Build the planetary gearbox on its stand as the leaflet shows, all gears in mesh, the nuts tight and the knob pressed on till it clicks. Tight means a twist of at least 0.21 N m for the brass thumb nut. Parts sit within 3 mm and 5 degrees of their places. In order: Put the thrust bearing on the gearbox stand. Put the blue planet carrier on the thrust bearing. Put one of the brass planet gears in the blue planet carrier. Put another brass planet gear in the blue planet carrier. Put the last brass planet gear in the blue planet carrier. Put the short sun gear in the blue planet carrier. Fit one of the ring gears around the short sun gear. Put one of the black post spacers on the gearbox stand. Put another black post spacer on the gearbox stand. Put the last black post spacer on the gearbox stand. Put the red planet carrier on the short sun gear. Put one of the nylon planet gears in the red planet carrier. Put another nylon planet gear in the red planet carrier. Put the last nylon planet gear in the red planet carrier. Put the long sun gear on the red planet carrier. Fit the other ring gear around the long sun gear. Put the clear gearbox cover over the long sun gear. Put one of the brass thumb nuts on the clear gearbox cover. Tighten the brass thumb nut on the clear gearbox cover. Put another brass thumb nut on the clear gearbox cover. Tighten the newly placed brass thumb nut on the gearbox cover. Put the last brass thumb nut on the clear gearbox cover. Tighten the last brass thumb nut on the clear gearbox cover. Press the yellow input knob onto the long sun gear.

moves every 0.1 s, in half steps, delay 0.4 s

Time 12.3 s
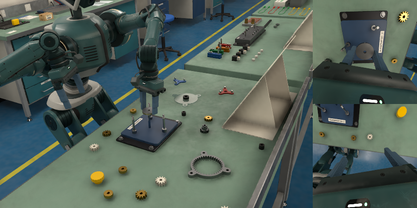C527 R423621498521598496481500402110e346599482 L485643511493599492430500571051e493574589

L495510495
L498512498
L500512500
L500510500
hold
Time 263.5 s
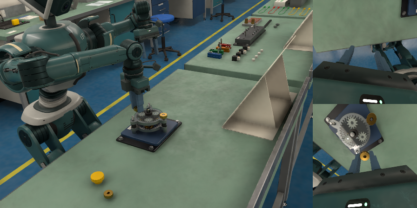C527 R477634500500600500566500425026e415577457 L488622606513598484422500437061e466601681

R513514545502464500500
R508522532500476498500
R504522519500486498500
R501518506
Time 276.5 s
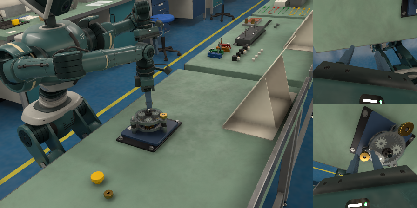C527 R484646527500600500520500402034e431581474 L488622606513598484422500437061e465601681

R500500500498394500500
R500500502500394500500
R500500500500394500500
R500500498498394500500e500502500
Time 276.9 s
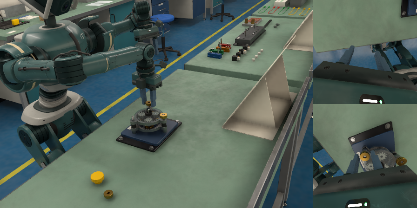C527 R484646527500600500585500447034e432584474 L488622606513598484422500437061e465601681

R500500500498394502500
R500500502498394502500
R500500500500394500500
R500500500500394500500
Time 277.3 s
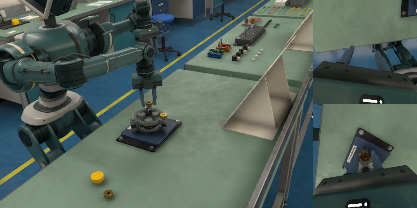C527 R484646527500600500596500527034e432586473 L488622606513598484422500438061e465601681

R500500500498394500500
R500500500498394500500
R500500500498394500500
R500500500498394500500
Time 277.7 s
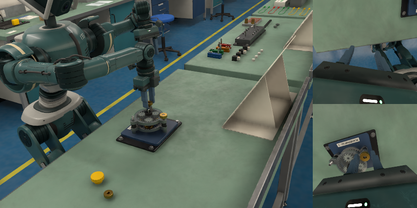C527 R484646527500600500546500589034e432587473 L488622606513598484422500437061e466601681

R500502500498418502481
R500502500500462502500
R500500500500490500500
hold
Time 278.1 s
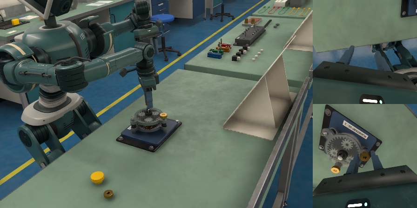C527 R484646527501600500467500594034e432589473 L488622606513598484422500438061e466601681

R500500500500524500500
R500500500502568500500e502490502
R500500500502598498500
R500500500502606498500
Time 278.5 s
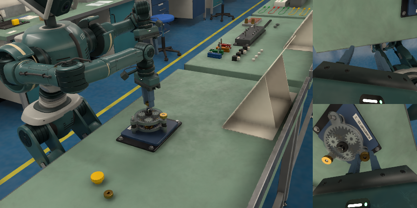C527 R484646527500600500442500582027e432590473 L488622606513598484422500437061e466601681

R500500500502606500500
R500500500502608500500
R500500500502606500500
R500500500502606498500
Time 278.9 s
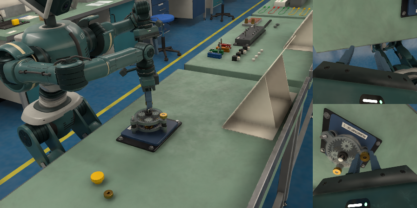C527 R484646527500600500493500600027e432588473 L488622606513598484422500437061e465600681

R500500500502606498500
R500500500502606498500
R500500498502606498500e496484499
R500500498502606498500
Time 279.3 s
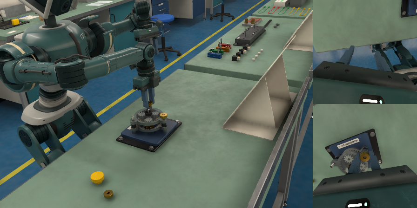C527 R484646527500600499568501573027e432587473 L488622606513598484422500437061e465601681

R500500498500608498500
R500500498500608498500
R498500498500606498500
R498500498500606498500
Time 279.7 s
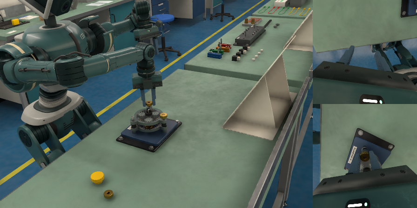C527 R484646527500600500600500500027e432585474 L488622606513598484422500438061e465601681

R498500500500606500500
R498500500500606500500
R498500500502608500500
R498500500502606500500
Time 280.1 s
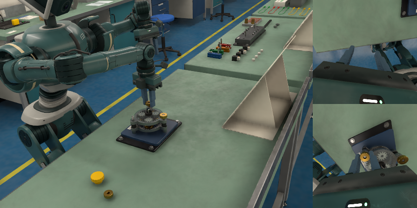C527 R485646527500600500568500427027e432583474 L488622606513598484422500437061e466601681

R498500500502606500500
R498500500502608500500e497480504
R498500500502606500500
R498500500502606498500
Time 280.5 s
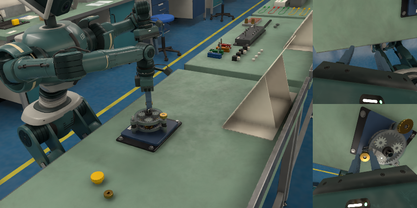C527 R485646527500600500493500400027e431581474 L488622606513598484422500438061e466601681

R498500500502606498500
R498500500502606500500
R500500500502606500500
R500500500502608498500
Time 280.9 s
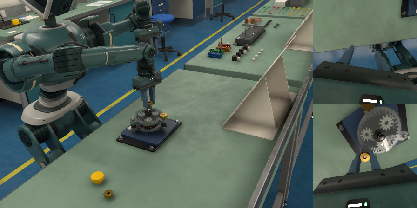C527 R485646527500600500422500437027e431577476 L488622606513598484422500437061e465601681

R500500500500582498500
R500500500500538500500
hold
hold
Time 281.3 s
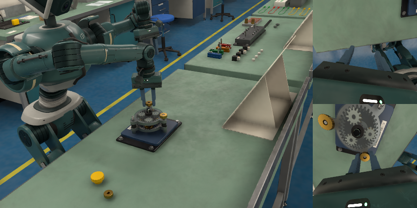C527 R484646527500600500401500514027e431574477 L488622606513598484422500437061e465601681

R500500500500500500514
R500500500500500500507
hold
hold
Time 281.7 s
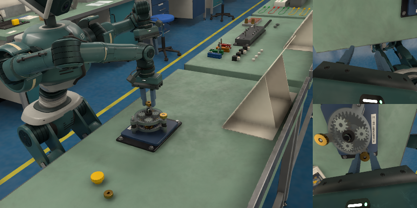C527 R484646527500600500409500541027e431572477 L488622606513598484422500437061e465601681

R500500500500492500500
R500500500500454500500
R500500500498414500500
R500500500498398500500
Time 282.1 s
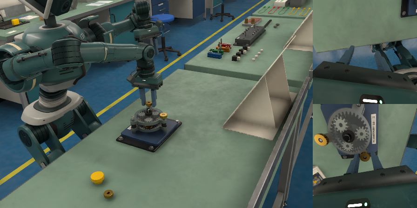C527 R484646527500600500409500541034e431572477 L488622606513598484422500437061e465601681

R500500500500394500500
R500500500500392500500
R500500500498394500500
R500500500498394500500
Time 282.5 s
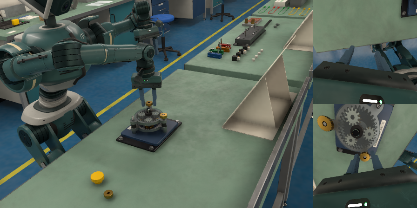C527 R484646527500600500400500497034e431574477 L488622606513598484422500437061e465601681

R500500500498392502500
R500500500498394500500
R500502500500394500500
R500500500500394500500e500506498
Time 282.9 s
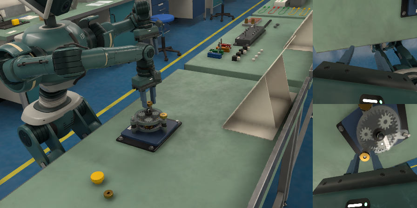C527 R484646527500600500434500425034e431578475 L488622606513598484422500437061e465601681

R500500500498394500500
R500500500498392500500
R500500500500392500500
R500500500500394500500
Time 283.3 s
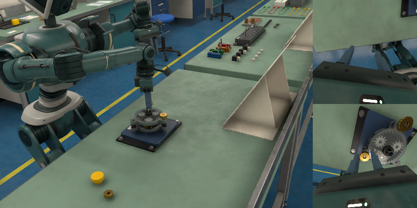C527 R484646527500600500509500400034e431581474 L488622606513598484422500437061e465601681

R500500500498394500500
R500500500498394500500
R500500500498394502500
R500500500498394502500
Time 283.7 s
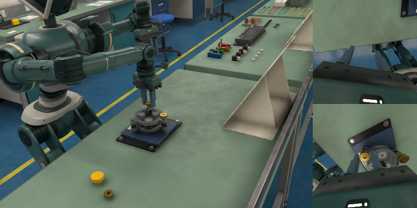C527 R484646527500600500579500439034e431583474 L488622606513598484422500437061e465601681

R500500500500392500500
R500500500500392500500
R500500500498394500500
R500500500498394500500
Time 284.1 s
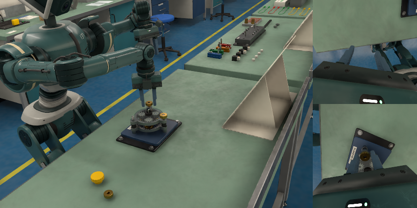C527 R484646527500600500599500516034e432586473 L488622606513598484422500437061e465601681

R500500500498394500500
R500500500498394502500
R500500500498394502500
R500500500500394500500
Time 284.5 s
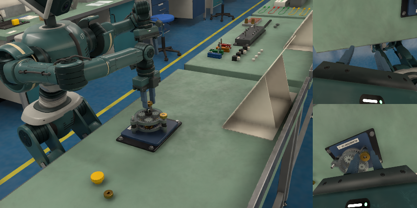C527 R484646527500600500555500584034e432588473 L488622606513598484422500437061e465601681

R500500500500400500482
R500500500498438500500
hold
R500500500500498500500
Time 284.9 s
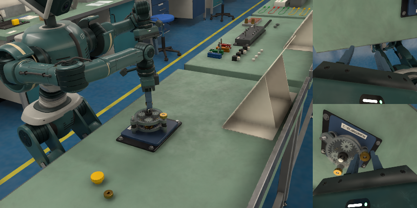C527 R484646527500600500477500597034e432589473 L488622606513598484422500437061e465601681

R500500500500508500500
R500500500500546500500e500488502
R500500500502586500500
R500500500502604500500
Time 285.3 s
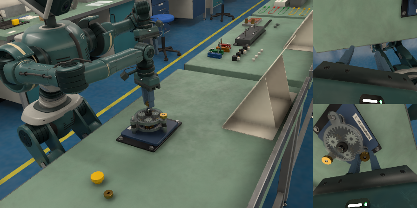C527 R484646527500600500442500582026e432590473 L488622606513598484422500437061e465601681

R500500500502606500500
R500500500502606500500
R500500500502606498500
R500500500502606498500
